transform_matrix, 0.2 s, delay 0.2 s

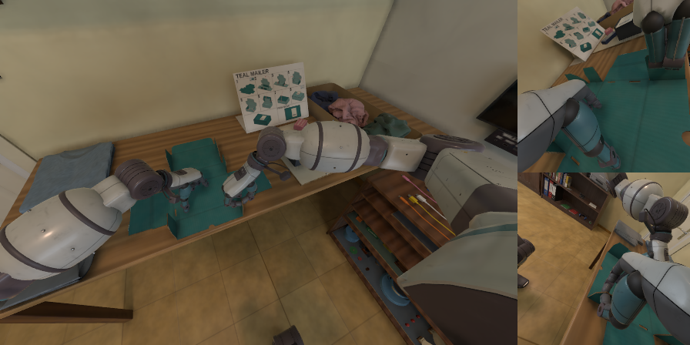R 536 -109 52, 0 1 -100, 5 100 1, 0, tips 24 46 133, 28 66 136, 9 54 87. L 662 30 19, 0 0 -100, -66 75 0, 75, tips 20 8 153, 21 -121 155, 9 -54 86. Base. Camera 214 -32 592, 60 -27 -75, -42 -91 0
right matrix: -0.999 0.052 -0.003 0.536 0.052 0.999 0.008 -0.109 0.004 0.007 -1.000 0.052; gripper: 0.000; thumb: 0.024 0.046 0.133; index: 0.028 0.066 0.136; middle: 0.009 0.054 0.087
left matrix: -0.750 -0.661 -0.002 0.662 -0.661 0.750 -0.004 0.030 0.004 -0.002 -1.000 0.019; gripper: 0.075; thumb: 0.020 0.008 0.153; index: 0.021 -0.121 0.155; middle: 0.009 -0.054 0.086
base: 0.000 0.000 0.000

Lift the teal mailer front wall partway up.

right matrix: -0.999 0.054 -0.005 0.591 0.054 0.999 0.004 -0.112 0.005 0.004 -1.000 0.068; thumb: 0.027 0.060 0.126; index: 0.031 0.051 0.126; middle: 0.009 0.054 0.081
left matrix: -0.749 -0.663 -0.011 0.661 -0.663 0.749 -0.002 0.032 0.009 0.006 -1.000 0.002; gripper: 0.071; thumb: 0.022 0.004 0.154; index: 0.021 -0.120 0.156; middle: 0.009 -0.054 0.087
